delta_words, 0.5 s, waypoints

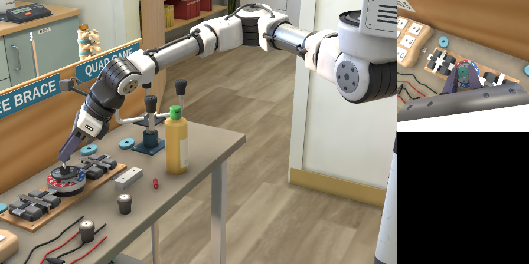R -303 539 1078, -62 78 -6, -11 -1 99, 23. Base. Camera 641, 0 41 91, 100 1 0

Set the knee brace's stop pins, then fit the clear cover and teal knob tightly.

R left 2 down 8 tipaway 0 close 23 B500500500
